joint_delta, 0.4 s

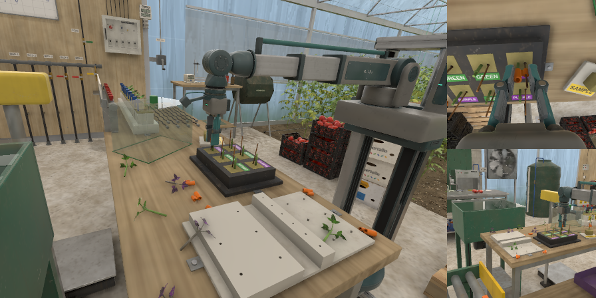R joints 6 89 142 140 -1 -89 -6, 788 -80 945, 0 -1 -100, -1 -100 1, 22. Torso joints 694. Camera 1099 543 1174, -46 -81 -35, -88 47 7

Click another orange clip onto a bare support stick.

R500501501501501494499511
